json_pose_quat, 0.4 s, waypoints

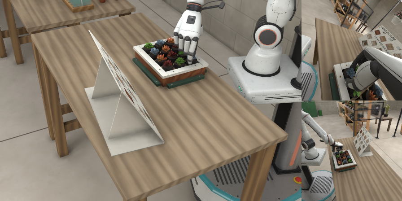R 387 -9 81, 0 1 -100, 42 91 1, 27, tips 21 32 176, 22 99 178, 9 62 94, -15 59 84, -31 57 76. Base. Camera 761 1387 914, -11 -79 -60, -99 13 1
{"arm": {"position": [0.387, -0.009, 0.081], "rotation": [0.000, 0.214, 0.977, 0.007], "gripper": 0.027, "thumb": [0.021, 0.032, 0.176], "index": [0.022, 0.099, 0.178], "middle": [0.009, 0.062, 0.094], "ring": [-0.015, 0.059, 0.084], "little": [-0.031, 0.057, 0.076]}, "base": [0.000, 0.000, 0.000]}

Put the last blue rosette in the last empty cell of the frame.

{"arm": {"position": [0.387, -0.009, 0.087], "rotation": [0.000, 0.214, 0.977, 0.008], "gripper": 0.031, "thumb": [0.020, 0.029, 0.177], "index": [0.021, 0.102, 0.178], "middle": [0.009, 0.062, 0.095], "ring": [-0.014, 0.059, 0.084], "little": [-0.030, 0.057, 0.076]}}
